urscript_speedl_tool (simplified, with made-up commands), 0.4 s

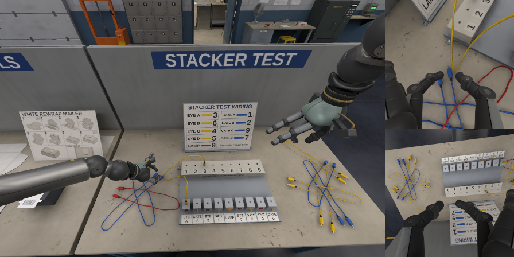R 345 356 307, 0 100 0, -100 0 0, 23, tips 0 -21 145, 23 103 129, 0 19 146, -23 103 129. L -184 705 378, 43 82 38, 48 15 -86, 23, tips 0 21 145, 23 -102 129, 0 -20 147, -23 -100 132. Base. Head 0 45. Camera 793, 0 71 70, 100 0 0

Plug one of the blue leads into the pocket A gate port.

right: speedl(in_tool([0.000, 0.000, 0.000, 0.00, 0.00, 0.00]), a=5)
right: rq_move(209)
right: set_thumb([0.000, 0.000, 0.000])
right: set_index([0.000, 0.000, 0.000])
right: set_middle([0.000, 0.000, 0.000])
right: set_ring([0.000, 0.000, 0.000])
left: speedl(in_tool([-0.023, 0.006, 0.031, 0.11, 0.04, -0.69]), a=5)
left: rq_move(209)
left: set_thumb([0.000, 0.000, 0.000])
left: set_index([0.000, 0.000, 0.000])
left: set_middle([0.000, 0.000, 0.000])
left: set_ring([0.000, 0.000, 0.000])
set_base([0.000, 0.000, 0.000])
set_head([0.00, 0.00])
